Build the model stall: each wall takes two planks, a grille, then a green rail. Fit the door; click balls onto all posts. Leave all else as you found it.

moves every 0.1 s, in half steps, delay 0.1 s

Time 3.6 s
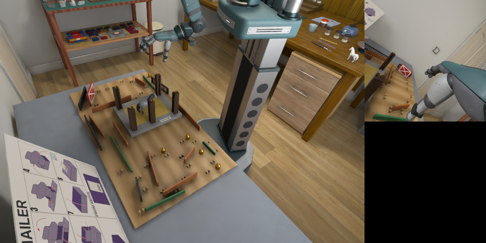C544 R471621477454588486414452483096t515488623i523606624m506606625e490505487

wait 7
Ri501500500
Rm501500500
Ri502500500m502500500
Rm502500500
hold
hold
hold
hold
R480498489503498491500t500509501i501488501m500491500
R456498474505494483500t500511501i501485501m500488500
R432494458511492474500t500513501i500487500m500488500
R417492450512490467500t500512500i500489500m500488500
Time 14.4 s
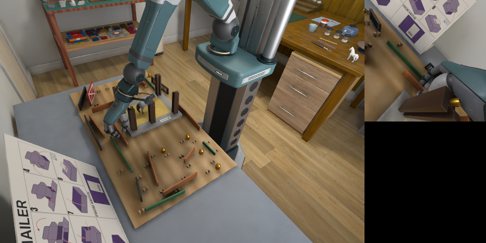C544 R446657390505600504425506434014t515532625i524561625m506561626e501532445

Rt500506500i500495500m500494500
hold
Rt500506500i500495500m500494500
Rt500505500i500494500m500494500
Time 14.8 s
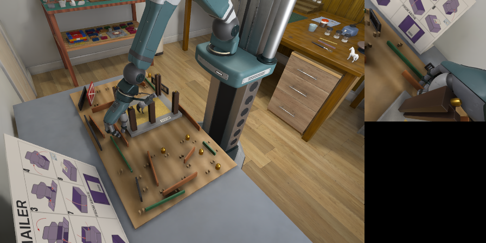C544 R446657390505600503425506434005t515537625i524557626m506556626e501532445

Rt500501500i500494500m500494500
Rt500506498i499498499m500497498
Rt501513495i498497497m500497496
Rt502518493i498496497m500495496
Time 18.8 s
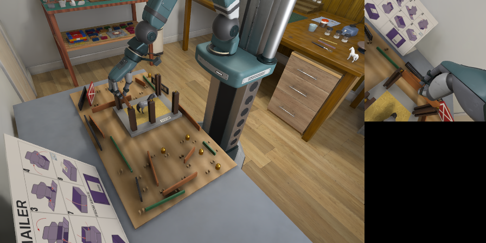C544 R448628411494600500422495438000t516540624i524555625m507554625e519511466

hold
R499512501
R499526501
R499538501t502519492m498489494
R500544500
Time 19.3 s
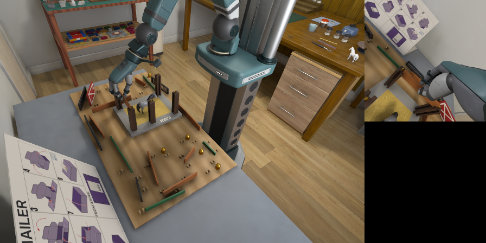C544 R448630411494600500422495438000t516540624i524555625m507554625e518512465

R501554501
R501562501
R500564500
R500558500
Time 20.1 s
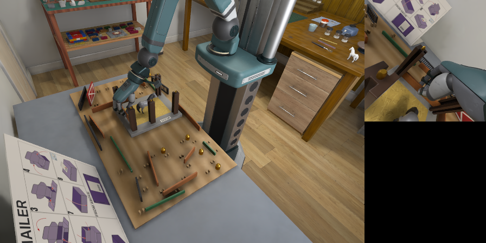C544 R448652411494600500422495438000t515540624i524555625m505554625e505523456

Rt500505499i500497500m500497499
R499502501t500499500i500501500m500501500
Rt500497500i500503500m500503500
Rt500496499i500505499m500505499
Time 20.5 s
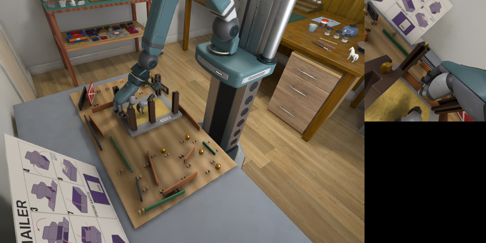C544 R448653411494600500422495438002t515538625i524556626m505555626e504523455

R500500500
Rt500497500i500502500m500503500
Rm500502500
Rm501501500
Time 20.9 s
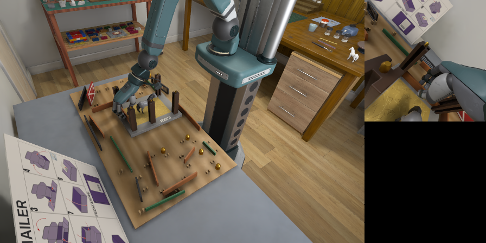C544 R448653411494600500422495438012t515533624i524560625m506561625e504523455

Rt500499500m501501500
Ri500501500
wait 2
R500474500
R499448501499502499500t500499500m500501500
R494430500494514492500
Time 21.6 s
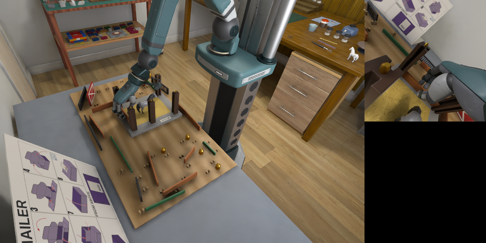C544 R448651411494600500422495438013t515533624i524561625m506561625e505522456

R489432497490526482500
R482448493486540472500
R479468493483550466500
R476486493483556463500
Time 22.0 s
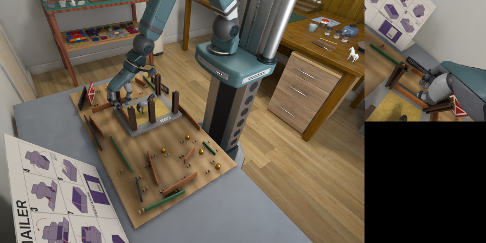C544 R447638410505600493412501453015t515532624i524561625m506562625e512516462

R476496496484558465500
R476500496486558466500
R479500496487560468500
R480500495487560468500
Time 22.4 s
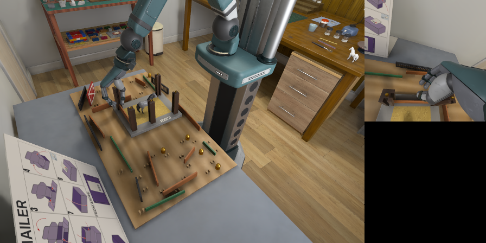C544 R442636408525593472403525495015t515532624i524561625m506562625e508518461

R480500495488562469500
R480500495490562470500
R480500495493562473500
R480498495494562475500
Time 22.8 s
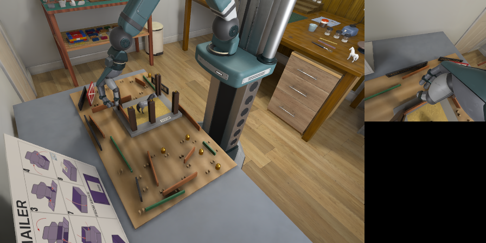C544 R438636406528584453418546533015t515532624i524561625m506562625e504521459

R482500493495564473500
R482500493498566473500
R483498492500564475500
R484496490503564477500
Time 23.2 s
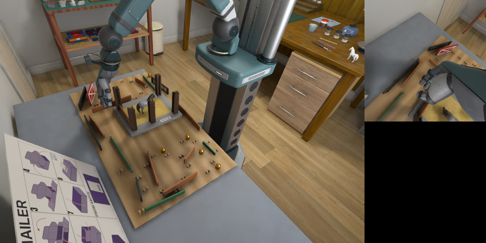C544 R434635404519578441446559560015t515532624i524561625m506562625e502524457

R484498490504566479500
R483498489505566480500
R483498486510566482500
R483496486511566483500
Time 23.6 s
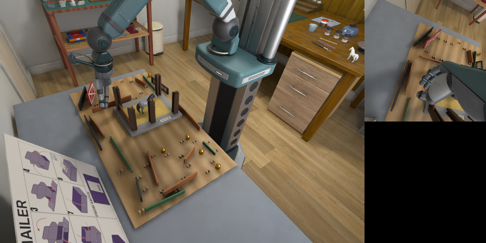C544 R430635401500579438494562578015t515532624i524561625m506562625e497530453

R483498486513566484500
R484500485515566487500
R484508485518564487500
R486530486518558490500
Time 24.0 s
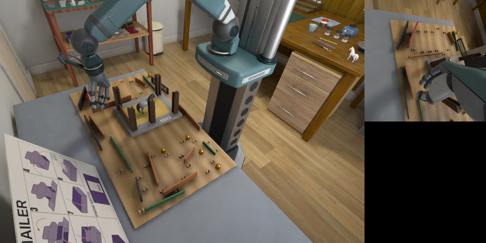C544 R426635399484584448534554577015t515532624i524561625m506562625e494536449

R486552489515546493500
R491560494510528496500
R497554497504512499500
R500532500
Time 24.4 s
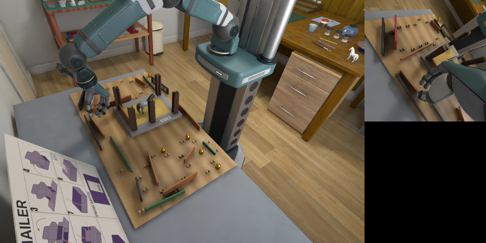C544 R423645397475591466562542566015t515532624i524561625m506562625e487551442

hold
hold
hold
R494516503496500504500
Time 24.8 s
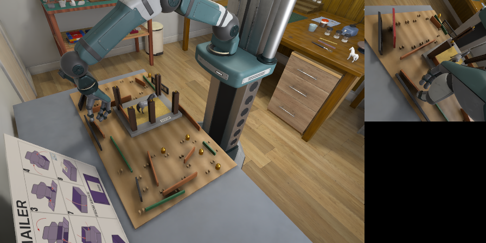C544 R423648397475590466562542566015t515532624i524561625m506562625e487551442

R490532507496502507500
R490538507496502507500
R494538506496502504500
R497534503
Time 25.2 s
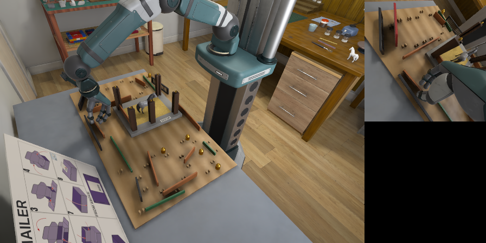C544 R421654398471588463561547564015t515532624i524561625m506562625e486553442

R499528501
R500516500
hold
hold
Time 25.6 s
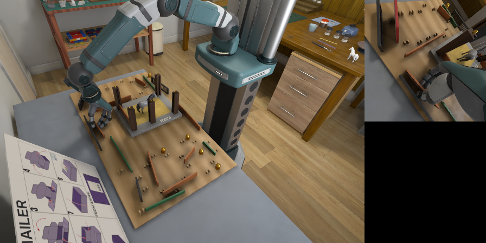C544 R421659399470588463561547564015t515532624i524561625m506562625e485555442

R500498500500500500500t500504500i500495500m500495500
hold
R500500500t500504500i500495500
Rt500504500i500494500m500495500
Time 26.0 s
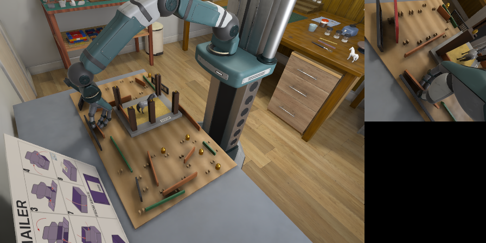C544 R421659399470588463561547564008t515535624i524558626m506558625e485555442

Ri500494500m500495500
Rt500504500m500495500
Rt500502499i499497499m500499499
Rt501508497i498496498m500498498
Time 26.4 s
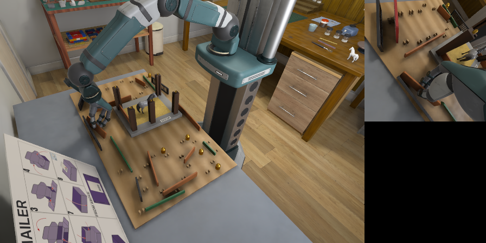C544 R421659399470588463561547564003t515536625i525553626m507554626e485555442

Rt502514495i498494497m499496497
Rt502515495i498493497m499494497
hold
hold
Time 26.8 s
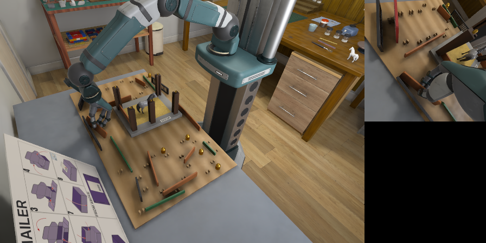C544 R421659399470588463561547564001t515538624i524553626m506554625e485555442

R500472500t502518493i498490496m500491496
R501444501499496501500t503519493
R504422504494484503500t503520492
R509420508492470506500i497490496m499491495
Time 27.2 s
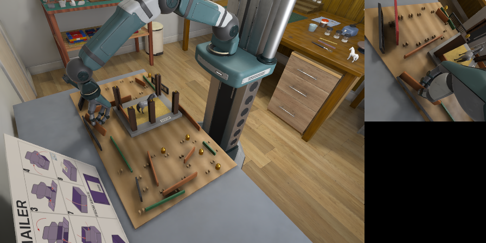C544 R422651399470587462559548565000t515538624i525553625m507554625e487548444

R514430511487452507500
R520446514486440511500
R520462514486434514500
R519468513489432517500
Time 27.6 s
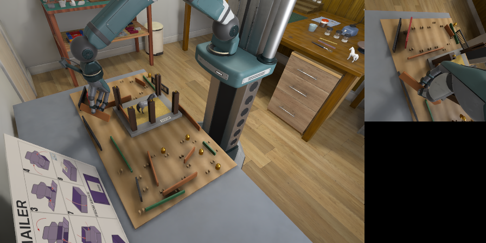C544 R424639400479582447535557575000t515538624i525553625m507554625e493537449

R517472514490432518500
R520472514492432520500
R519472513495432523500
R518470510497432523500
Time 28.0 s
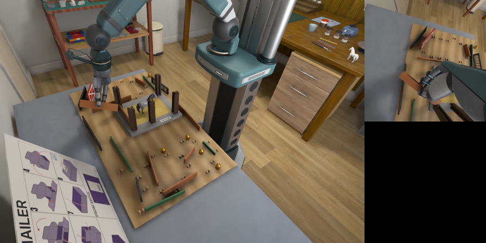C544 R430632403500576435482564575000t515538624i525553625m507554625e501524457

R518470510500432523500
R520470508503432525500
R520470508503434528500
R520470508506434528500
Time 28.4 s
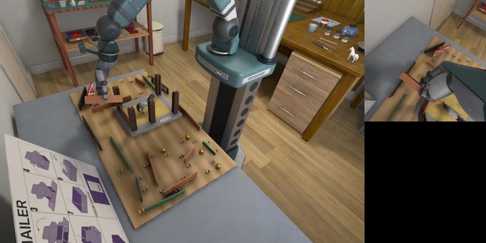C544 R434626405516578439444558559000t515538624i525553625m507554625e506520461

R520470508509436528500
R521470507510436530500
R523470505512436531500
R524470504513438532500
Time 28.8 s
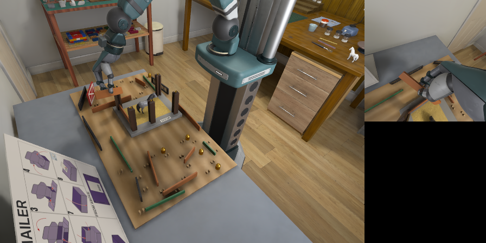C544 R438620407525585453413540527000t515538624i525553625m507554625e513514465

R524472504514438534500
R524472504516440535500
R525474503519440535500
R525478503519442535500
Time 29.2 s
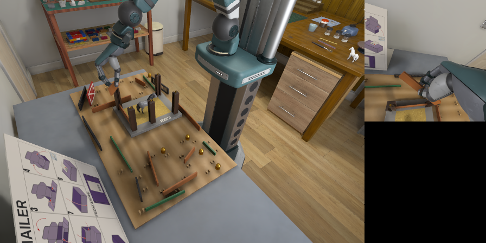C544 R443615409519594473402516488000t515538624i525553625m507554625e521510469

R524500504519446535500
R521522504517454531500
R516542501512472520500
R507550499506488508500
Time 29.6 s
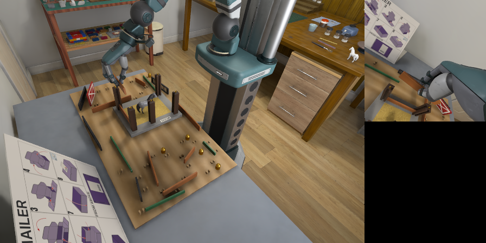C544 R447615411500600492414496450000t515538624i525553625m507554625e525508471

R503534500501496501500
hold
hold
R500500500
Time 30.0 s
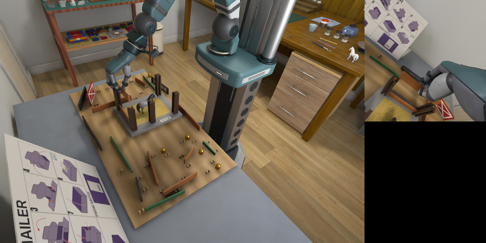C544 R448621411498600493415495447000t515538624i525553625m507554625e523509469

hold
hold
R500506511497502503500
R500512523496504504500
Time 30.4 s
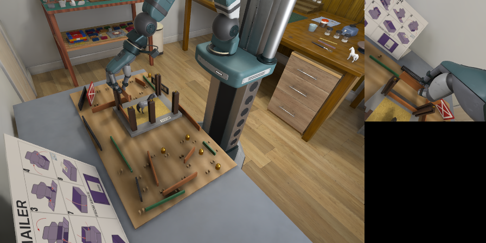C544 R448621411498600493415495447000t515538624i525553625m507554625e523509469

R500518520497504503500
R499520510
R500522500
R501520499
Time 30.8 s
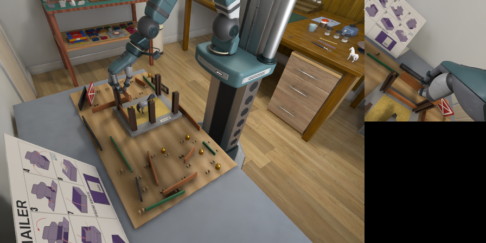C544 R448625414496600492414492449000t515538624i525553625m507554625e521510469

R503518497500498500500t504520492m498490495
R501516499
R501498499
R500478500
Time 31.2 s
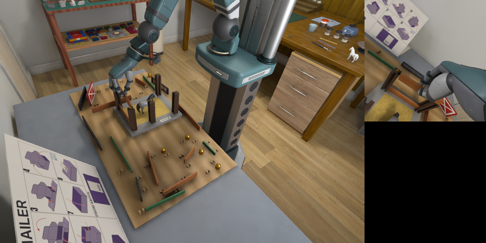C544 R448628413496600492415492449000t515538624i525553626m506554625e520511468

R500470492
R498476482500498500500
R497486483
R499494493500498500500
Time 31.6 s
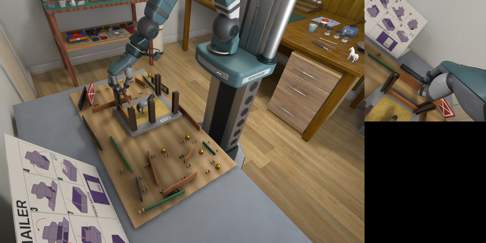C544 R448624412496600492415492448000t515538624i525553626m506554625e522510469

hold
hold
R501506499501498501500
R501512499504496501500
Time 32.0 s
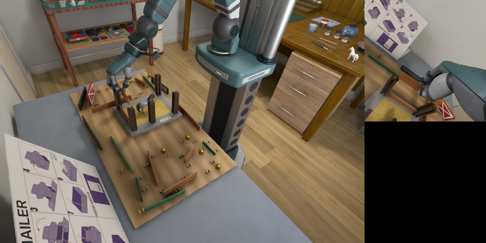C544 R448623411496600492415492447000t515538624i525553626m506554625e522510469

R503512500503496500500
R501512501
R501512501
R500512500
